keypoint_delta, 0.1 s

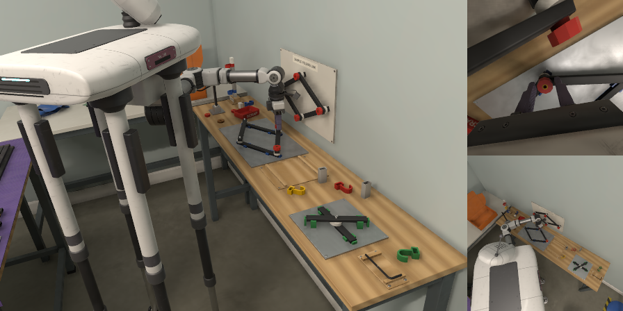R 139 670 1524, 1 100 -1, 5 -1 -100, 37. Base. Camera 723, -4 47 88, 100 9 0

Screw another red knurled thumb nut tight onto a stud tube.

R500500500502500463498500537 B500500500
